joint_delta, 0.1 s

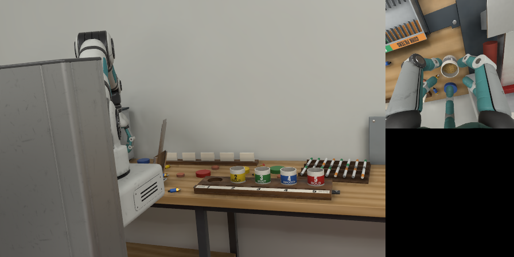R joints -30 55 59 0 66 9, 669 349 92, 1 0 -100, 94 35 1, 60, tips 0 -38 146, 36 -12 146, 22 31 146, -22 31 146, -36 -12 146. Torso joints 683. Base. Camera -591 -510 427, 91 38 -18, 37 -92 -9

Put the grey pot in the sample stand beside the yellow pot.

R504525484500492458497t500500500i499500500m499499500r501499500l501500500 B500500500
